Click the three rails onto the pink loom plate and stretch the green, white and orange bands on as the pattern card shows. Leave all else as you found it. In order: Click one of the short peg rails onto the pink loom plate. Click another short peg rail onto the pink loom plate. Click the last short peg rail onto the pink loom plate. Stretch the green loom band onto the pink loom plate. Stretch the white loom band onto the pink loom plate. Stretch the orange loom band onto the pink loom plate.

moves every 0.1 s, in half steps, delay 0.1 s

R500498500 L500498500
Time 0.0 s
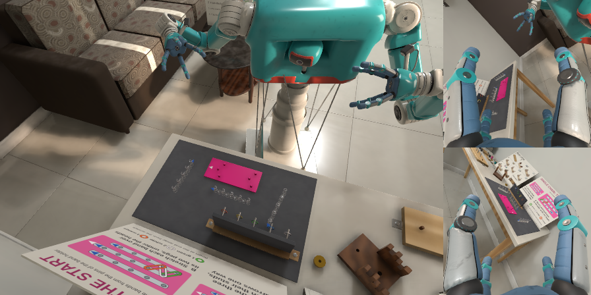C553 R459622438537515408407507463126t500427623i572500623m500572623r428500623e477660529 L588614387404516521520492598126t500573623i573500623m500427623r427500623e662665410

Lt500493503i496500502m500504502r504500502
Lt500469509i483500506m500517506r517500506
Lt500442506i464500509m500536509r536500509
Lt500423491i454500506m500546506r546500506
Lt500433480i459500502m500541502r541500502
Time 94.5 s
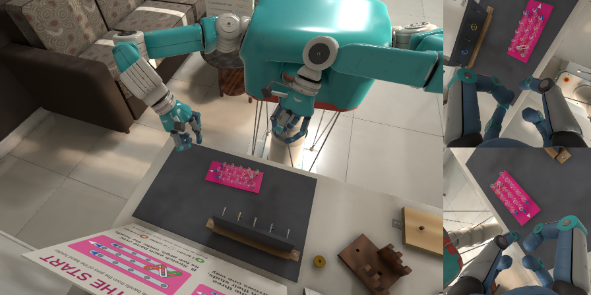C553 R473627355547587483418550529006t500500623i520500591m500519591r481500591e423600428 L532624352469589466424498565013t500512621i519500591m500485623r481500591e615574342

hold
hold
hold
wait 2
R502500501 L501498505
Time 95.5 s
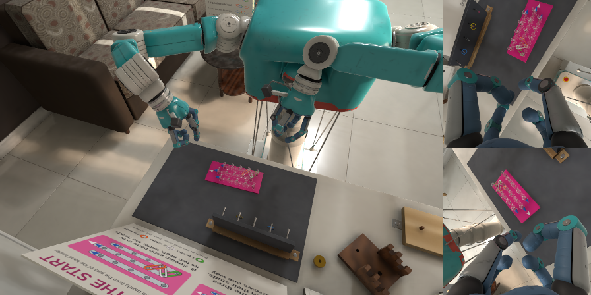C553 R472625355547587483418550529006t500500623i520500591m500519591r481500591e423599429 L532624353469589466424498564013t500512621i519500591m500485623r481500591e615574342

hold
hold
hold
hold
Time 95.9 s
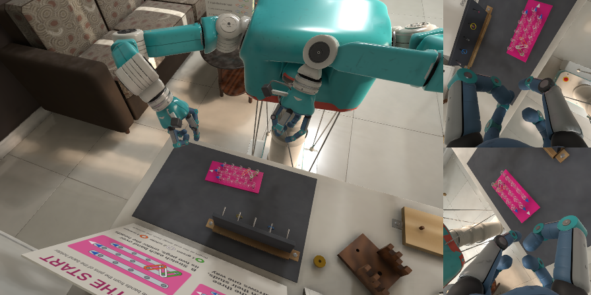C553 R472625355547587483418550529006t500500623i520500591m500519591r481500591e423599429 L532624353469589466424498565013t500512621i519500591m500485623r481500591e615574342

hold
hold
hold
hold
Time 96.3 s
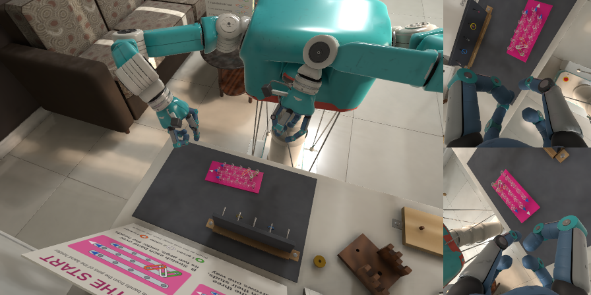C553 R472625355547587483418550529006t500500623i520500591m500519591r481500591e423599429 L532624353469589466424498565013t500512621i519500591m500485623r481500591e615574342

done
